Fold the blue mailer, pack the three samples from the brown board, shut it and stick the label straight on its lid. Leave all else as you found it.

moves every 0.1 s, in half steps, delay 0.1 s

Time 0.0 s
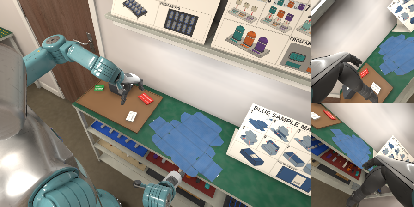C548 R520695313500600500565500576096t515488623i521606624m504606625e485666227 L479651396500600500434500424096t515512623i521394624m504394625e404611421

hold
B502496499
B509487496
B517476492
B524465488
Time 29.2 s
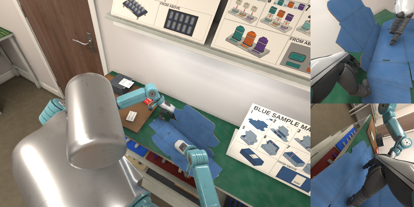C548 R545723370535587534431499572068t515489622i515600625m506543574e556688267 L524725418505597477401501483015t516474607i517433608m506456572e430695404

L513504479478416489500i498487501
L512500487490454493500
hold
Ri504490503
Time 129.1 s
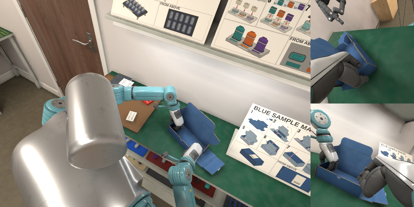C548 R544699360507584554576460552000t521544580i517547624m507544574e538700254 L534723406496597522441480578003t515463623i520445623m505445623e454669414

R421504591509510446500e424538594
R424508594509508448500i500501500e430524590
R428512596507506460500e437510588
R441514601i500502501e449498589
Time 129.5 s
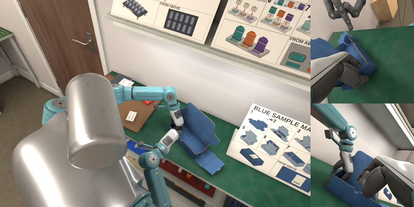C548 R528700380540572557559432544000t521544580i518546624m507544574e521710275 L534723406496597522441480578003t515463623i520445624m505445623e454669414

R469522591i500502501
R502532571500498500500
R523536549
R524532530
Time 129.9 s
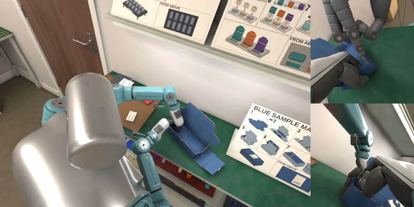C548 R524705397544569558555428543000t521544580i518547624m507544574e513708291 L534723406496597522441480578003t515463623i520445624m505445623e454669414

R518522516
R511512505
hold
hold
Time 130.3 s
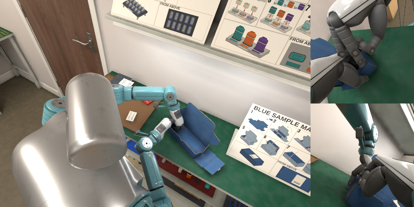C548 R526709400544569558555428543000t521544580i518547624m507544574e514708293 L534723406496597522441480578003t515463623i520445624m505445623e454669414

hold
R502504501500502500500m499500500 Lt504467482i500510496m500507496
R499504502502512499500e497496516
R496506501506520495500e496492528
R496506501506520495500e496490528
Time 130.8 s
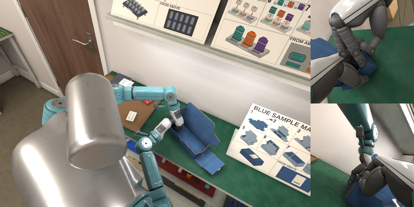C548 R526709400546568557556428540000t521544580i518547624m506544574e514707294 L534723406496597522441480578003t515463623i521445624m504444622e454669414

R498508501503514497500
R502508501501508498500e502494513
R502510501e512494510
R502512501i499500500e515496506
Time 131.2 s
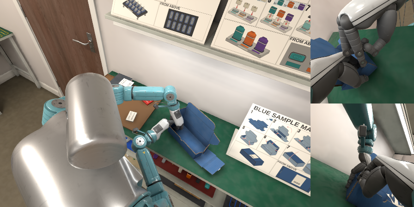C548 R526710400554565553558425532000t521544580i518548625m506544574e513706298 L534723406496597522441480578003t515463623i521445624m504444622e454669414

R502514501e513496504
R504516501e513496504
R504520499e512496503
R506522500i500497499e512496503
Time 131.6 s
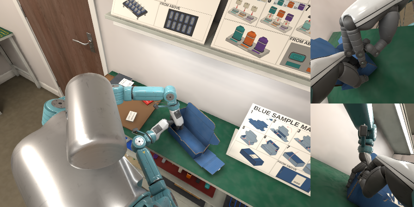C548 R525711400555564554558425531000t521544580i517550625m506544574e516705300 L534723406497597522441480578004t515463623i521444624m504444622e454669414

R508524500i501495498e512496503
Re508498502
Ri501494498
Ri501491497
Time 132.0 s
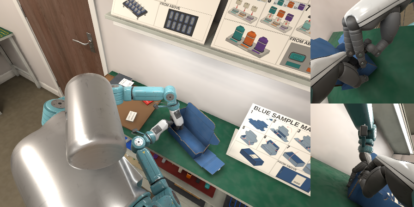C548 R525711400555564554558424531000t521544580i516553626m506544574e518704300 L534723406497597522441480578004t515463623i521444624m504444622e454669414

Ri501490497
Ri502489497
R508522500i502488496
R508526500i501490497e508498500
R508528500i501490497e512494501
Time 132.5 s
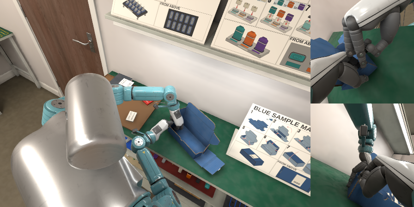C548 R525711400555563555558424530000t521544580i517553626m506544574e518704301 L534723406497597522441480578004t515463623i521444624m504444622e454669414

R509530498i502489496e512494501
R509532498i502487496e510498501
Ri502487496
hold
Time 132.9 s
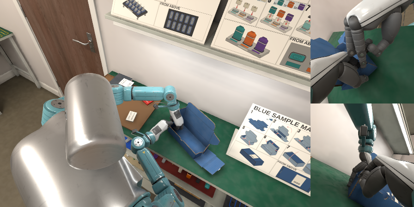C548 R525712400555563555557424530000t521544580i516554626m506544574e520702302 L534723406497597522441480578004t515463623i521444624m504444622e454669414

Ri503485495
Ri503484494
Lt503470485i500508497
R510530501i502483494 L498514499t502475488i500505498m500506497
Ri502481492 Lt501478490i500503499m500505498
Ri501482493 Lt501481492m500504498
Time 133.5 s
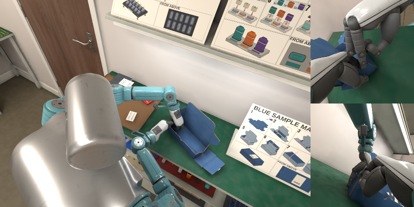C548 R525712400555563555557424530000t521544580i519554626m506544574e521702302 L534723406497597522441480578004t515463623i521444623m504444622e454669414

Ri500481492 Lt501482493i500502500m501504499
Lt501484494
Ri504478491 Lt501485494i500501500m500504499
Ri505477491
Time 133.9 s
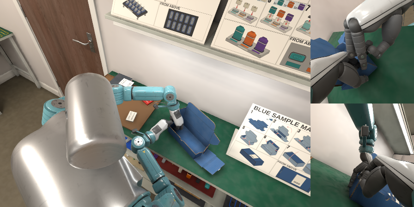C548 R525712401555563556557424530000t521544580i516553626m506544574e521702302 L534723406497597522441480578005t515463623i521444624m504443623e454669414

Ri505477490 Lt501485495
Lt501486495m500503499
R509522492i505478490 Li500500501
R507510492
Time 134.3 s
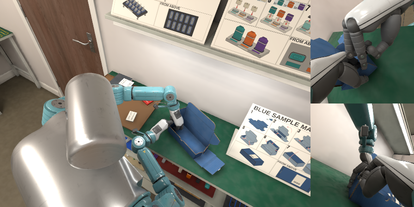C548 R525712401555563555557424530000t521544580i517551625m506544574e521702302 L534723406496597522441480578005t515463623i521444623m504443623e454669414

R503496490i505477490
R499484489
R494476479i505483491
R488464461i501495497
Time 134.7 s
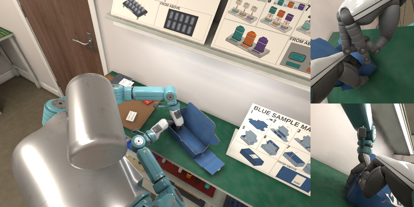C548 R525709399554565553558425532000t521542581i519539621m506544574e521702302 L534723406496597522441480578005t515464623i521444624m504444623e454669414

R498462435i499506502m501500500e522508461
R520462412499500502500i498509504e541508437
R548472400498496514500i499505503e559504413 Lt501486495
R572484398494490534500i499504502e574494390
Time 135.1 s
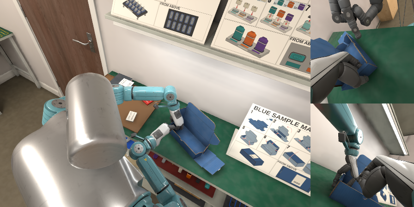C548 R526701384552566553559427533000t521544580i518543623m506544574e526704293 L534723406496597522441480578005t515464623i521444624m504444623e454669414

R586490400494486548500i499503501e584478377
R589492403493484552500i500502501e587456367
R593498411493484552500i500502501e589430361
R602508424493484552500e585400360
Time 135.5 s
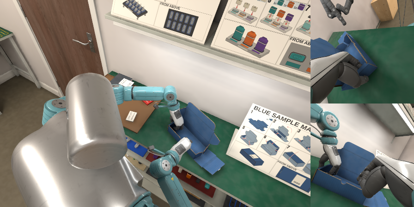C548 R545699360516583554578456544000t521544580i518546624m507544574e547695260 L534723406496597522441480578005t515464623i521444624m504444623e454669414

R611522441491482552500e575382374
R618532460491482554500e557382404
R614532473494486550500
R599526483496490543500
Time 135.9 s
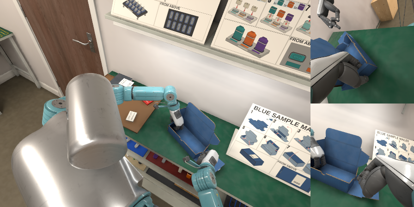C548 R564704351482585549582485555000t521544580i518547624m507544574e558677242 L534723406496597522441480578005t515464623i521444624m504444623e454669414

R568518489498494529500
R531510494
R506506500499498504500
hold
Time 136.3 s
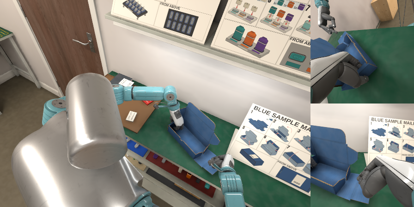C548 R575707348466581548581500559000t521544580i518547624m507544574e562667238 L534723406496597522441480578005t515464623i521444624m504444623e454669414

hold
Ri499502500
R500502500t500500507i499510503m499500504
Rt498493527i498529505m499504521
Rt495471542i499546503m498527543
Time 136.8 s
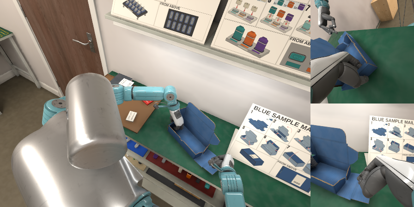C548 R575707348466581547581500559000t521544584i517551625m506543577e562667239 L534723406496597522441480578005t515464623i521444624m504444623e454669414

Rt495448535i503547498m498552545
Rt496453518i505531496m499552529
Rt498469502i505517496m500535509
Rm500517500
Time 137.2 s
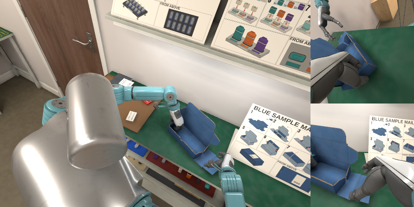C548 R575707348466581547581500559085t516496625i520600626m504593626e562667239 L534723406496597522441480578005t515464623i521444624m504444623e454669414

Rt500495499m500510500
Rm500506500
Rt500498500i500503499
hold
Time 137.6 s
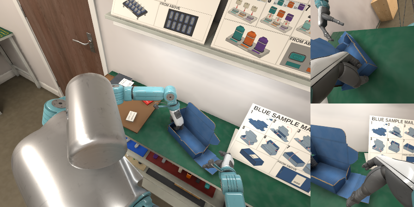C548 R575707348466581547581500559096t515488623i521603625m504606626e562667239 L534723406496597522441480578005t515464623i521444624m504444623e454669414

L502500501500500500500
hold
hold
L498504499
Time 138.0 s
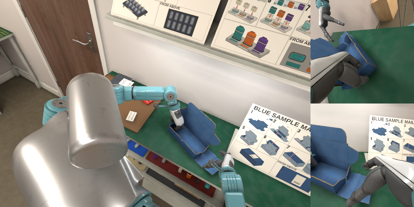C548 R575707348466581547581500559096t515487623i521606624m504606626e562667239 L535722406496597522441480578005t515463623i521443624m503443623e454669414

hold
L500500500500500500500
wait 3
R501504463t500504501i500498501m500498500
R499510425t500509501i500492501m500493499 Lt502480491i500506497m501507496
